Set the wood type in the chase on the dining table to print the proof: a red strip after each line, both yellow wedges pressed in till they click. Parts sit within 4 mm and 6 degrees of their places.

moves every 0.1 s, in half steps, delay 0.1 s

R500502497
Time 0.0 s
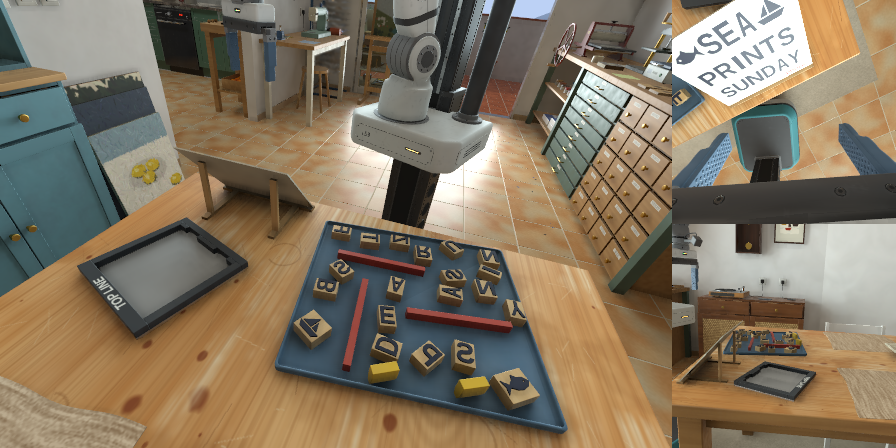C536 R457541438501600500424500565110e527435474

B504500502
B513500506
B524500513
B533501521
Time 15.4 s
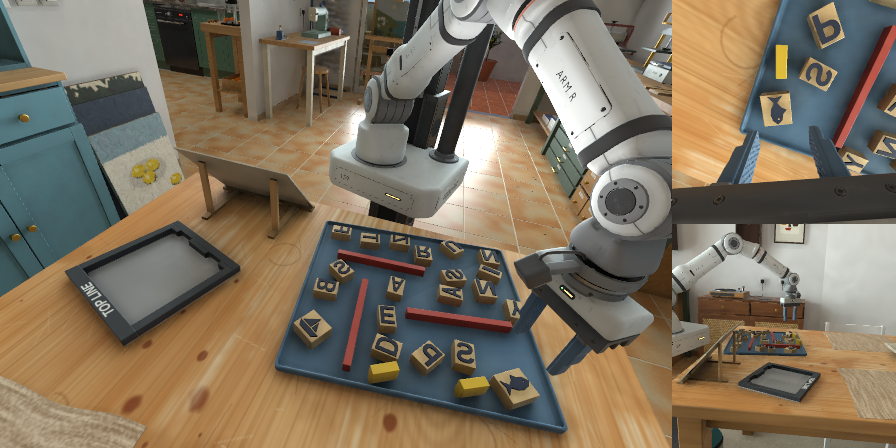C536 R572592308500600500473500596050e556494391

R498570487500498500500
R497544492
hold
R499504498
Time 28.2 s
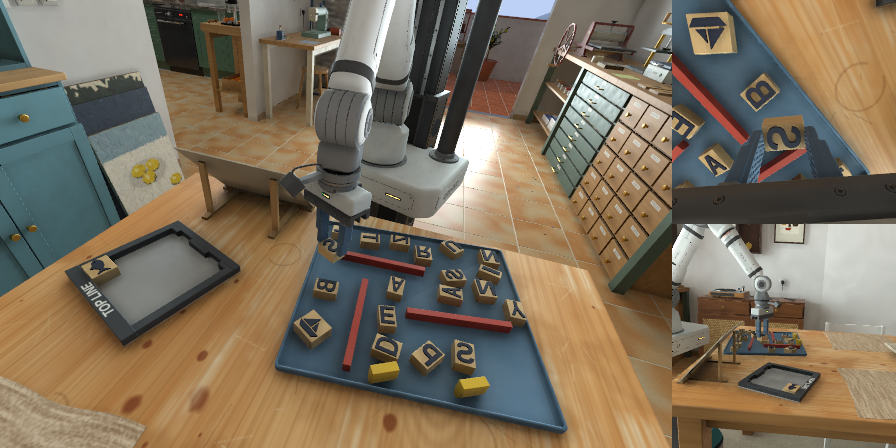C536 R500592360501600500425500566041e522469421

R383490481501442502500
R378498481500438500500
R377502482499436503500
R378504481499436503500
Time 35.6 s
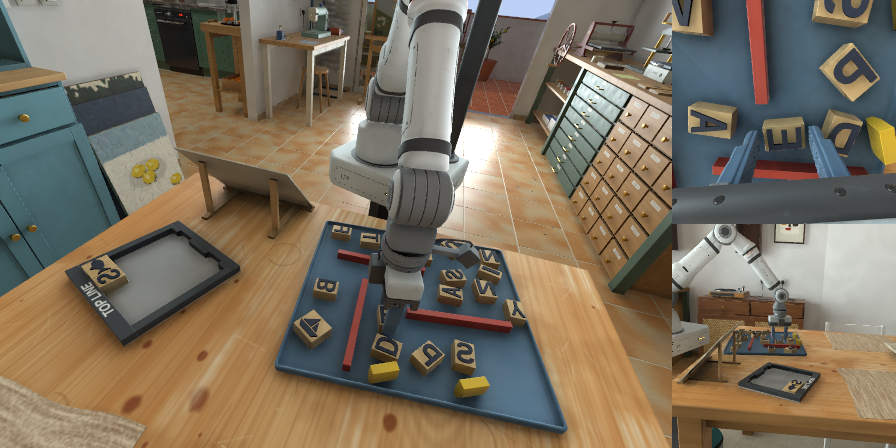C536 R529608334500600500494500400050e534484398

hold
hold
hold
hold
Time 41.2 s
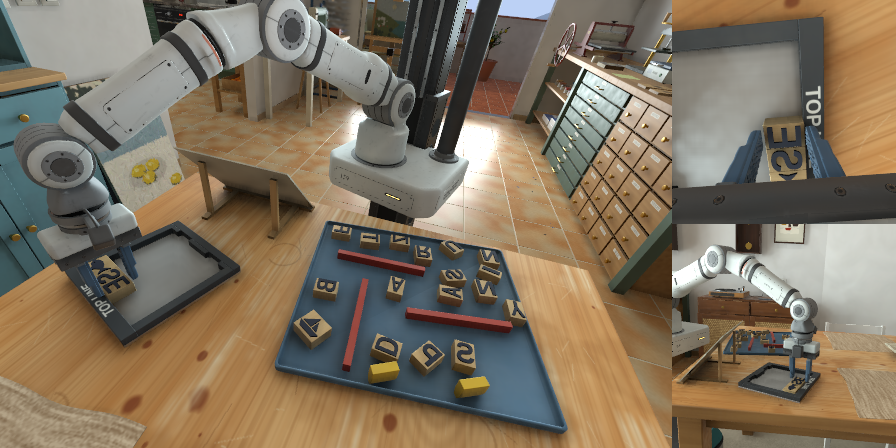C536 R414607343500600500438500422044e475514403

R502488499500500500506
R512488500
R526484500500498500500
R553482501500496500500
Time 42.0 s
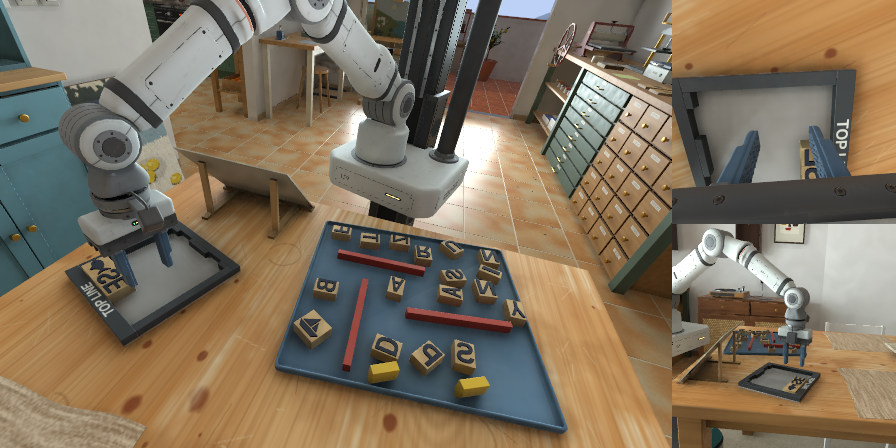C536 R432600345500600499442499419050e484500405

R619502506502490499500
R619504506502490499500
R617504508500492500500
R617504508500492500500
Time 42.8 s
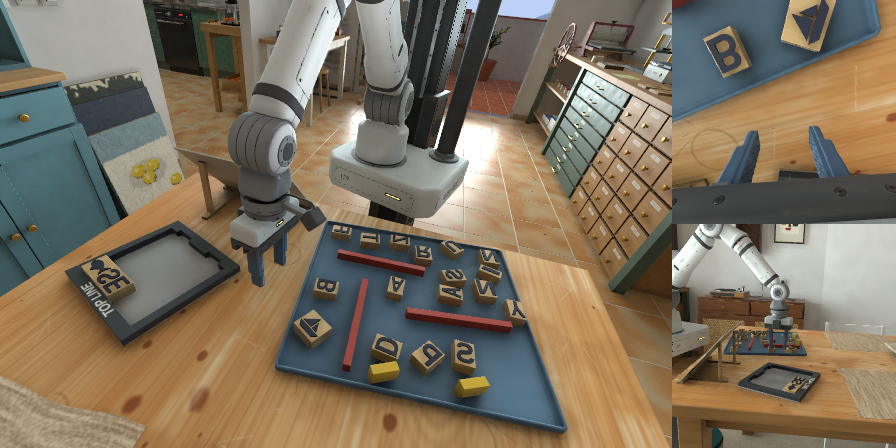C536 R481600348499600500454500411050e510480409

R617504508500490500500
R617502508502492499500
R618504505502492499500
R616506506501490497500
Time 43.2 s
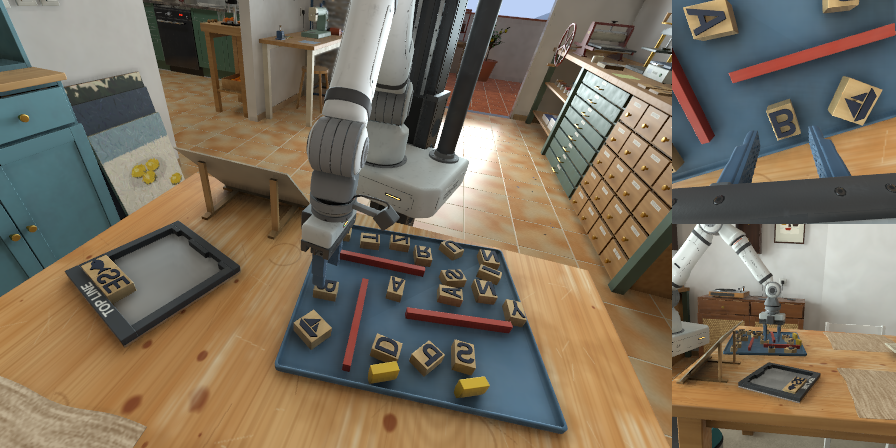C536 R505600350500600500459500409050e522476411

R616506506499490498500
R606510505500492500500
R591514505502492499500
R564514504
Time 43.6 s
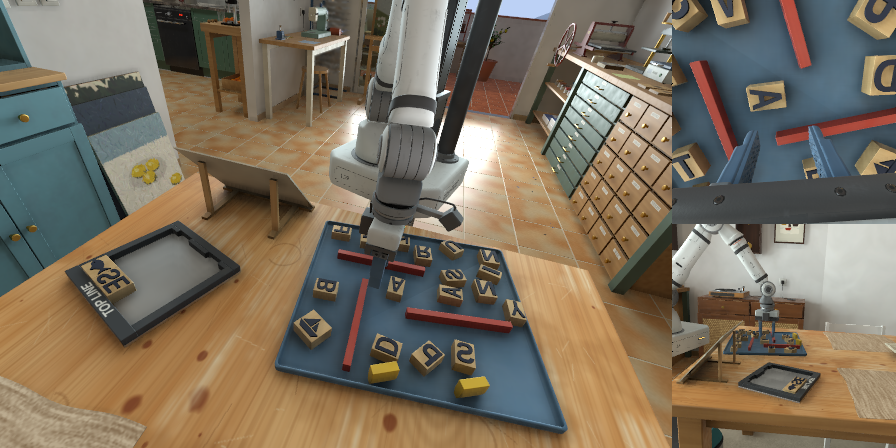C536 R528601351499600500465500406050e533473411

R539514501
R519510500499498498500
hold
R501502497500500500500
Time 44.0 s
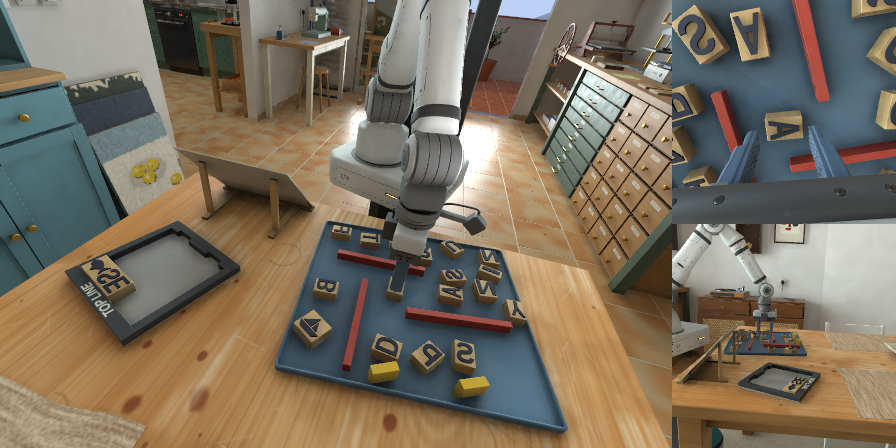C536 R536603352500600500468500405050e538474411

hold
hold
R499516498
R497528499500498500500
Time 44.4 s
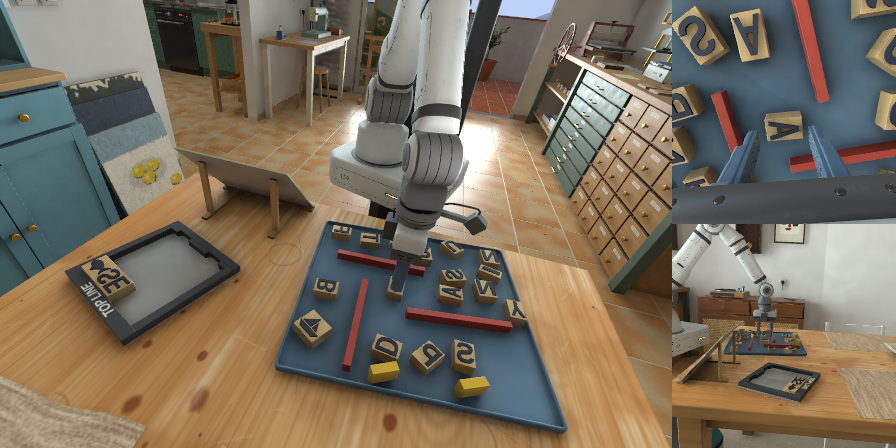C536 R536603352500600500467500405050e538474411

R499532498
R499524498
R499514498
R499510498
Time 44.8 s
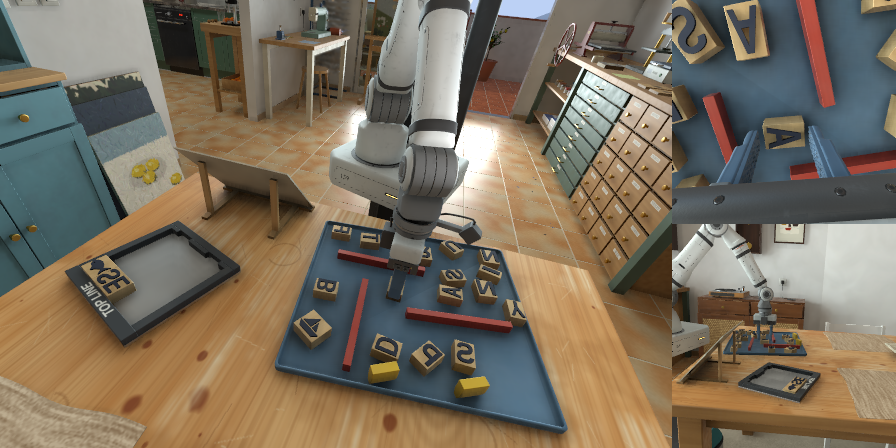C536 R536608352500600500468500405050e538476408

hold
hold
R502502499500500500483
hold
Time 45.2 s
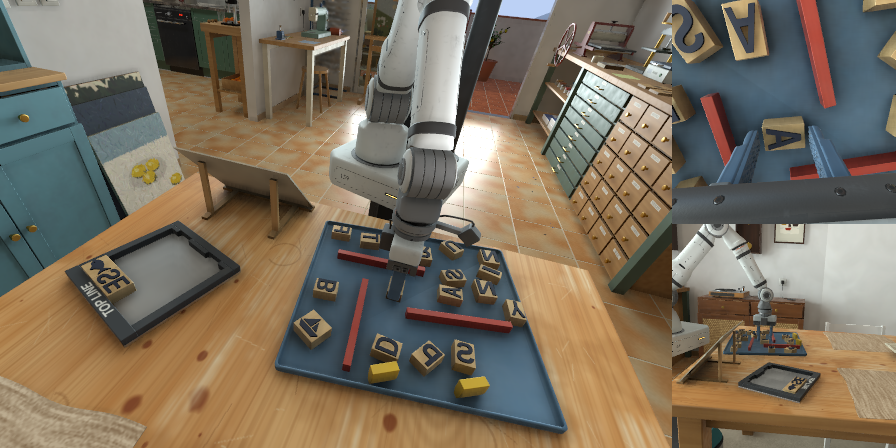C536 R536609352500600500468500405050e538476407

hold
R499504498
hold
hold
hold
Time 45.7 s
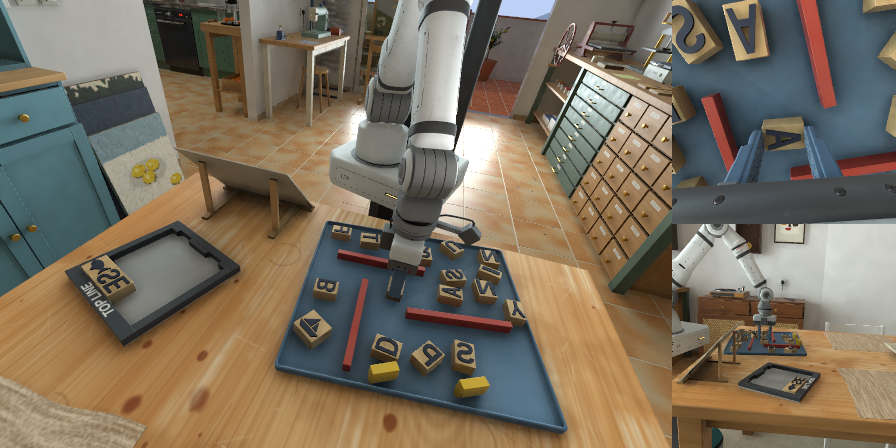C536 R536608352500600500468500405041e538476407

hold
R499484498
R498466497
R488456496
R475462495502502499500
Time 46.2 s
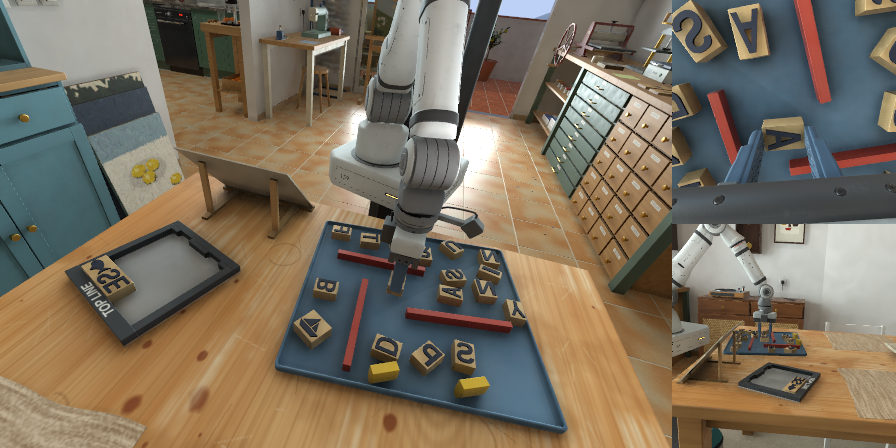C536 R535604352500600500468500405041e538475409

R450472492502504499500
R426480489500506500500
R406490487500508500500
R395496485501510502500
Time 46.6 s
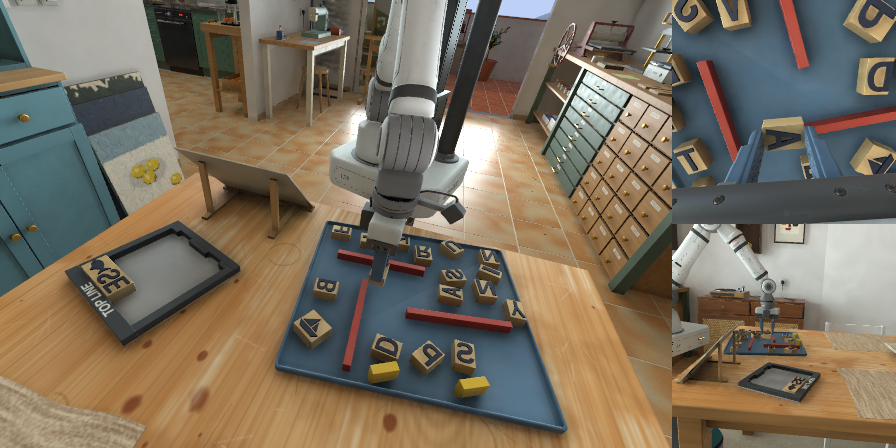C536 R524597350501600500465500406041e533472413

R389500486501510502500
R388502485499510503500
R389504486500510500500
R389504486500510500500
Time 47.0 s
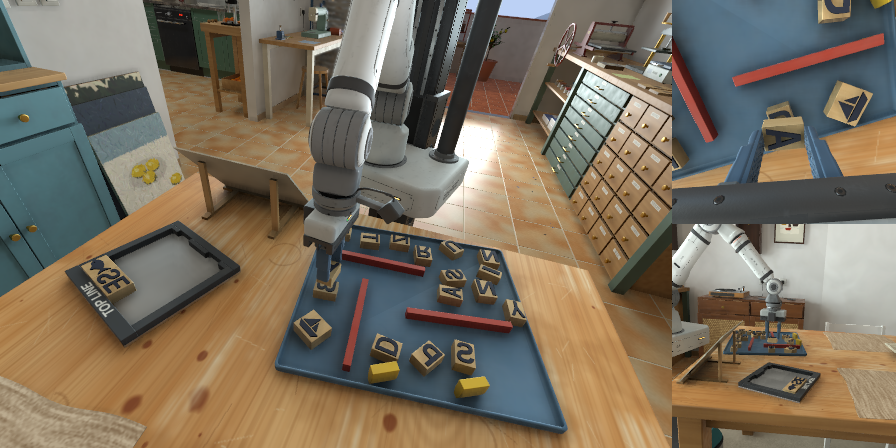C536 R501597348500600500459500409041e523475412

R388504485501510502500
R388504485499510503500
R389504486501508502500
R389502486500508500500
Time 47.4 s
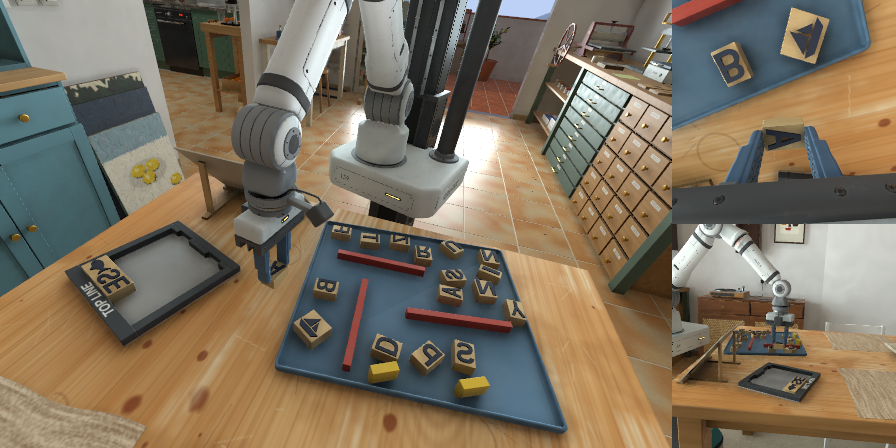C536 R478597345500600500452500412041e511480409

R389502484500510500500
R389504484498510501500
R389504486499510503500
R389504486501510502500
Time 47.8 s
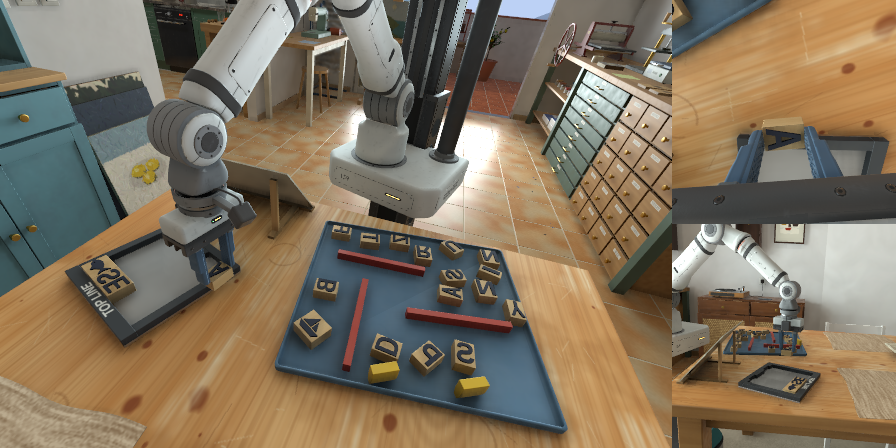C536 R454597343501600500447500415041e500487407

R390506485500510500500
R390510485500510500500
R399514487498508501500
R414520489499506503500
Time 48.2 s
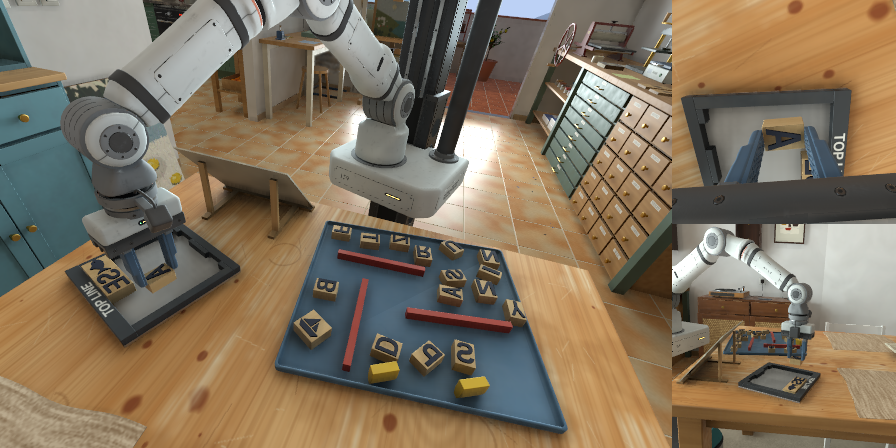C536 R429598340501600500440500420041e484502404

R440522492501506502500
R462518493
R482512495
hold
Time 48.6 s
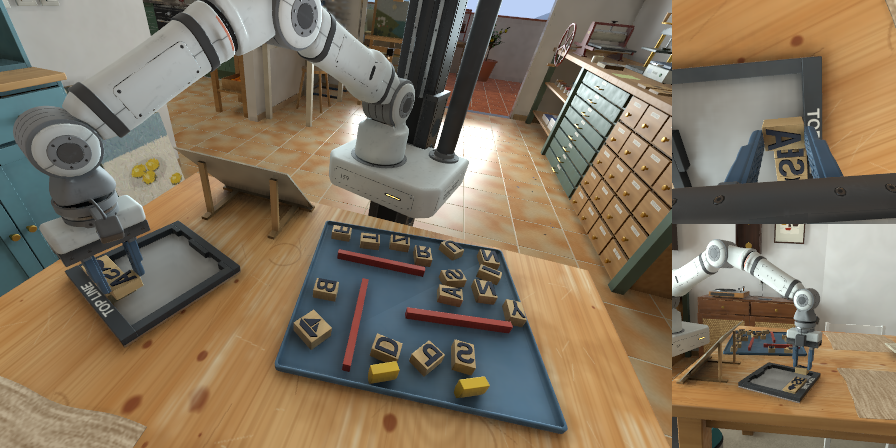C536 R420601339500600500438500421041e479509402

hold
hold
R502518499
R499532498
R499538498
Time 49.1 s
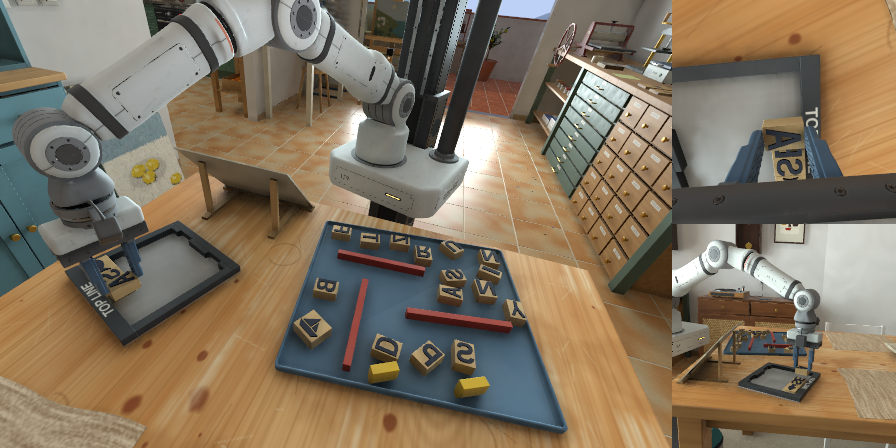C536 R420602339500600500438500421041e479510402

R498532497
R496522498
R492514498
hold
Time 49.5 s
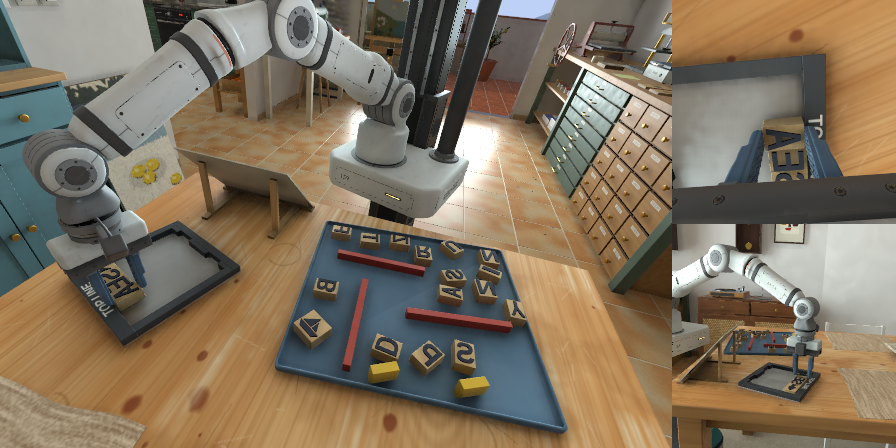C536 R420608339500600500438500421041e478513401

hold
R497504499
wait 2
R499504498
R502504499500500500510
R502502499500500500503
hold
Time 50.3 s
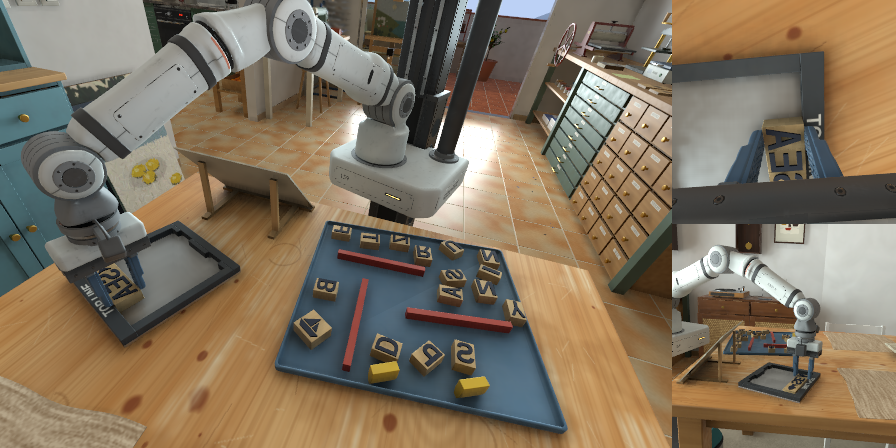C536 R419608339500600500438500422041e477514401

R499492498
R499484498
R499482498
R503488498500500500506
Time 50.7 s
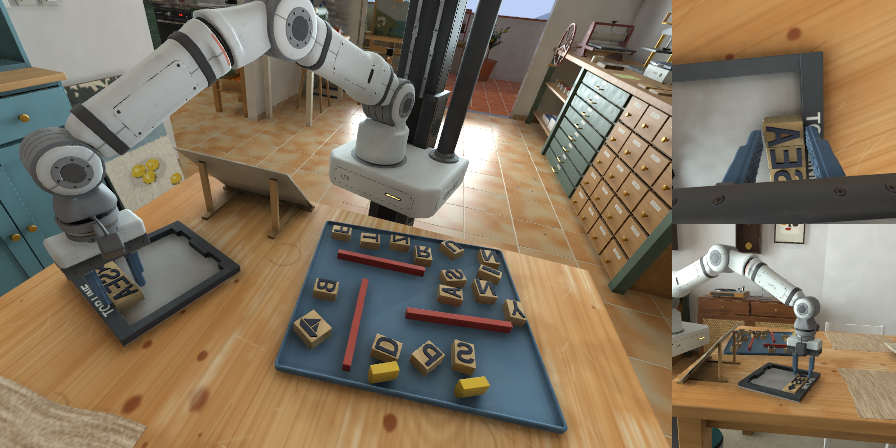C536 R419606339500600500438500422044e478513401

R511488495
R524484494500502500500
R549484492500504500500
R572488489500506500500
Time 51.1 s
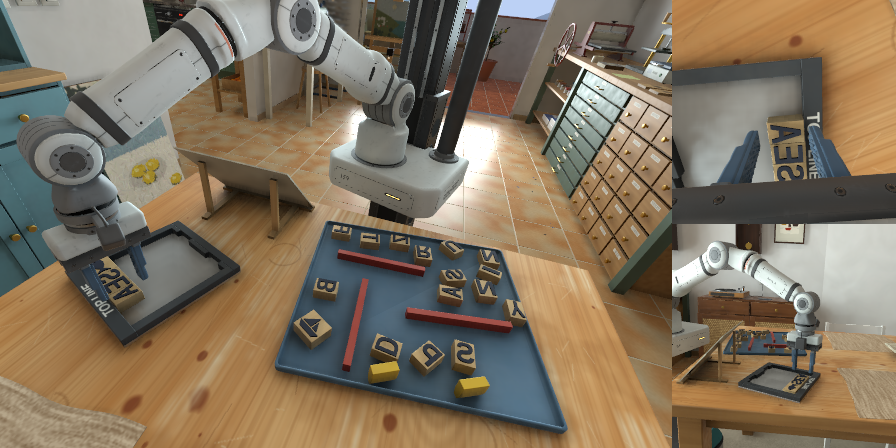C536 R421603339500600500438500422050e480510402

R593494485500506500500
R604498485500506500500
R611502483500506500500
R611502483500508500500
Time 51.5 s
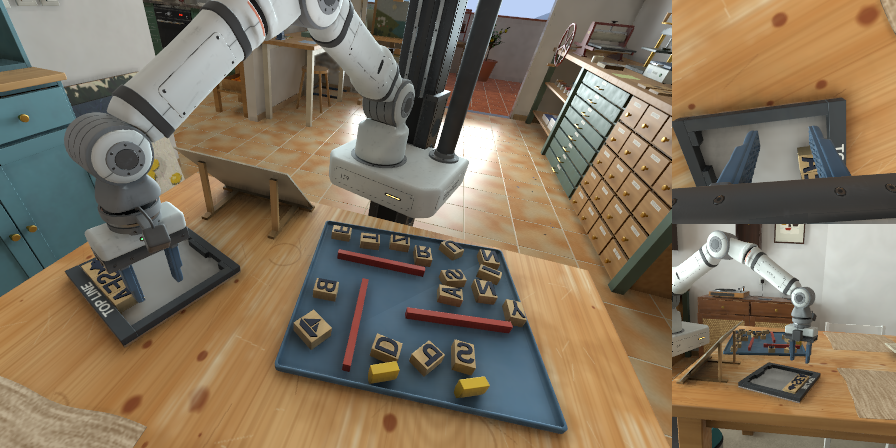C536 R439600336500600500434500425050e489500401

R611504483502508499500
R611504483502508499500
R611504483502506499500
R609504484499506498500
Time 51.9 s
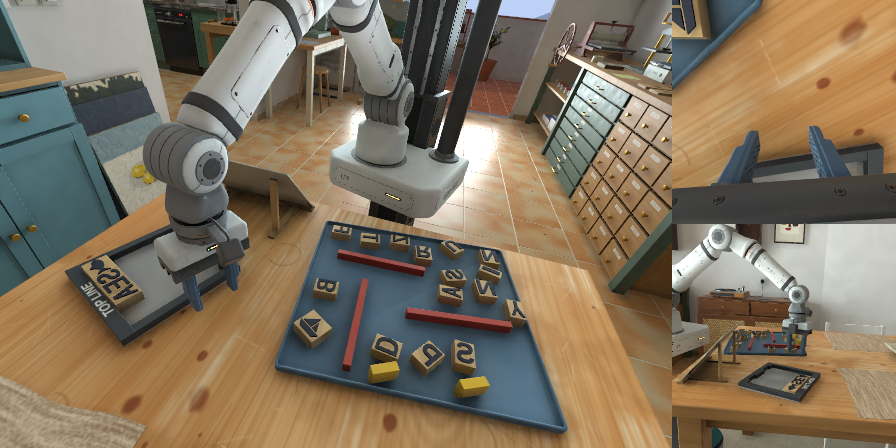C536 R462600333499600500430500428050e501492400

R609504484499508498500
R609506484500508500500
R600510485502506499500
R584514486501504497500
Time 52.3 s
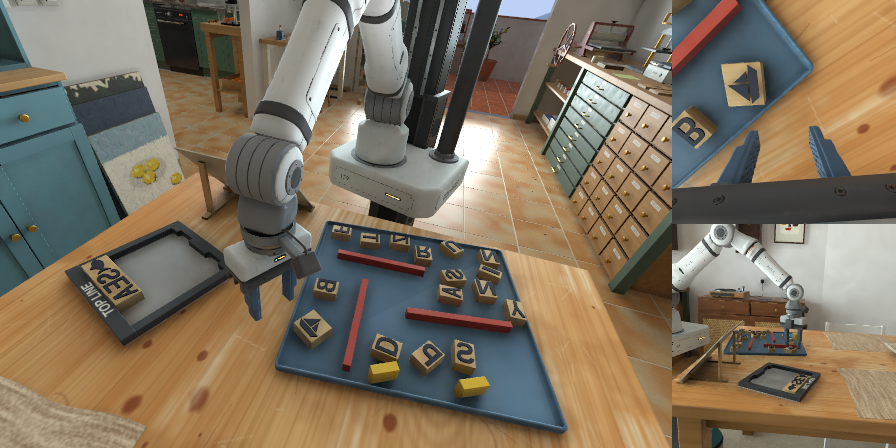C536 R485601330499600500427499432050e513488399

R560516490499504498500
R539514494
R517510496500502500500
hold
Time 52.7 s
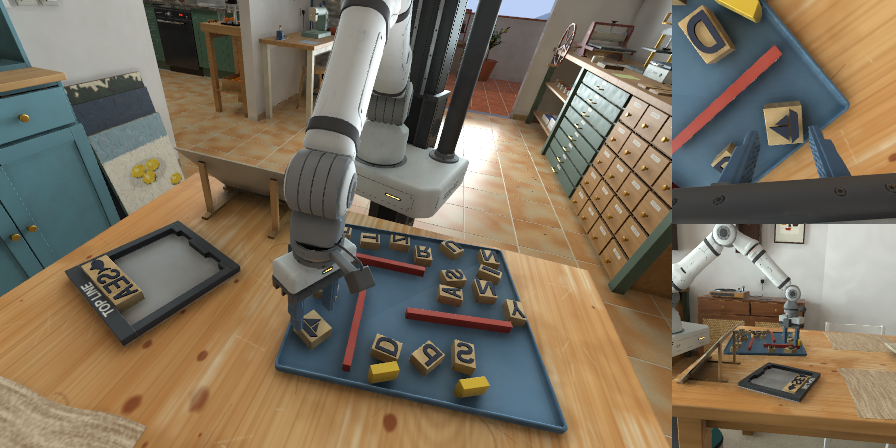C536 R498603328500600500425499434050e519487398

hold
R501502497
hold
hold
R494516499
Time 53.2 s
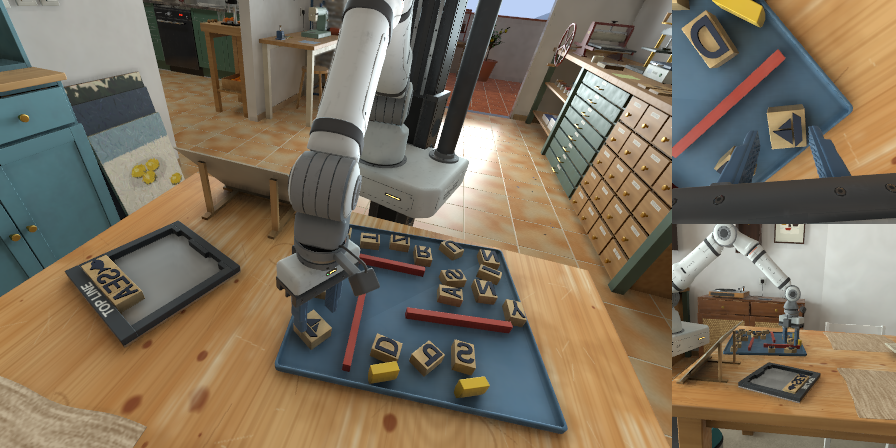C536 R499603328500600500424500434050e519488397

R492528498500498500500
R493530497
R498524497
R501516497
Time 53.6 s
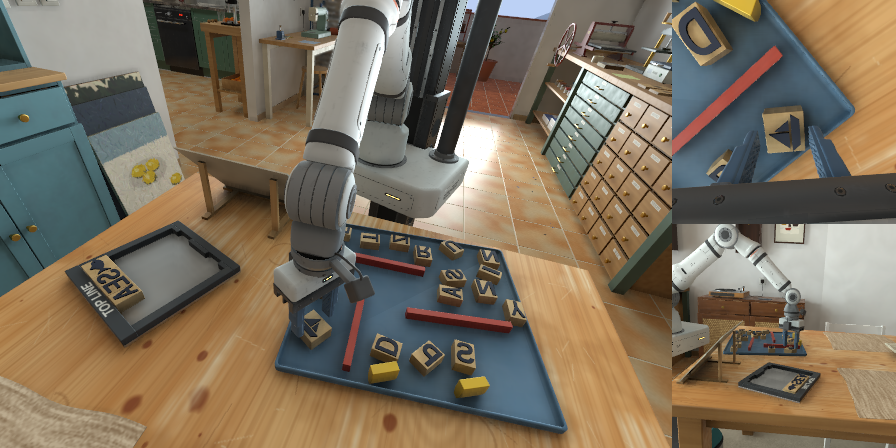C536 R498607328500600500425500434050e518490395

hold
hold
R500504500502500499483
hold
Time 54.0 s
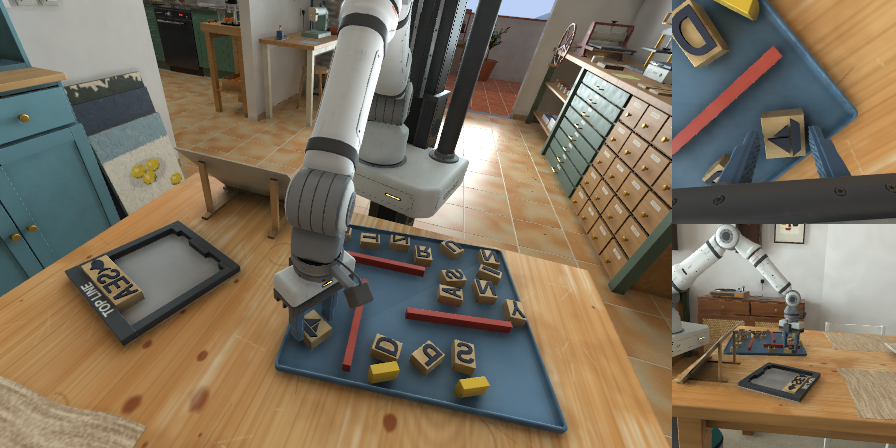C536 R498608328500600500425500434050e518490395

R499504498500500500500
hold
hold
hold
R501484497
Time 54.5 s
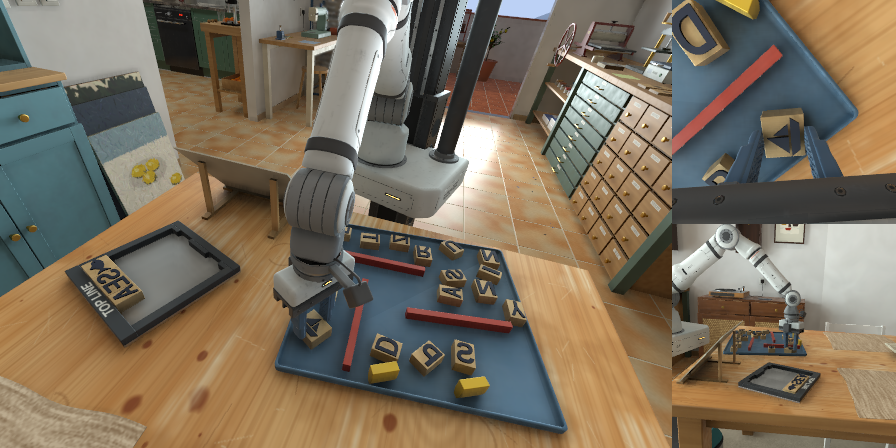C536 R498608328500600500425500434041e518490395

R499466498500502500490
R492456498500508500500
R481462500500520500500
R467472500500540500500
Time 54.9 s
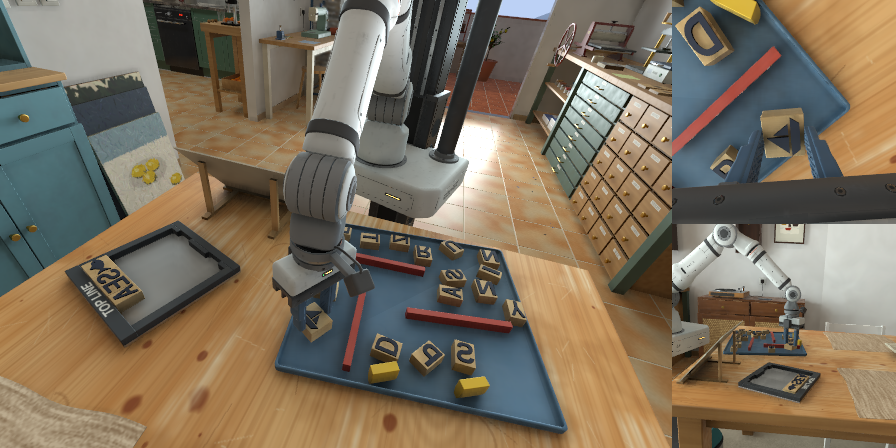C536 R497602328500600500424500436041e519488398

R452480503502560499500
R436490504502576499500
R426496503500586500500
R424502504500590500500
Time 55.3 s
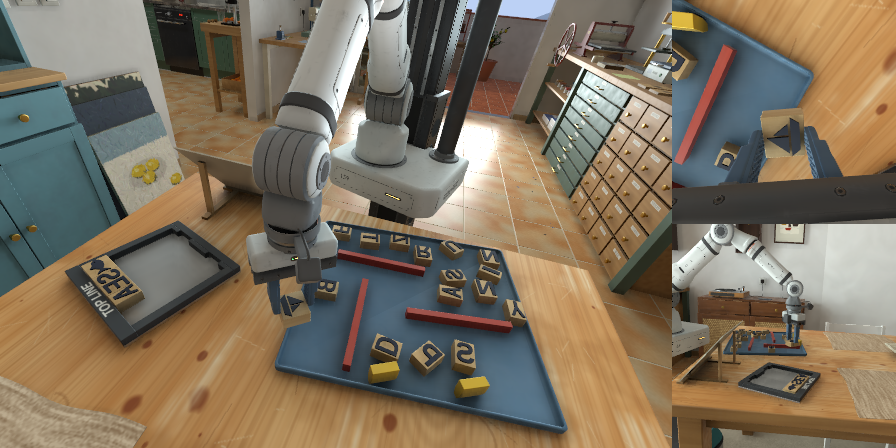C536 R486597329500600500403500477041e513487400

R424502504500592500500
R424504504500592500500
R424504504500592500500
R426504503500592500500
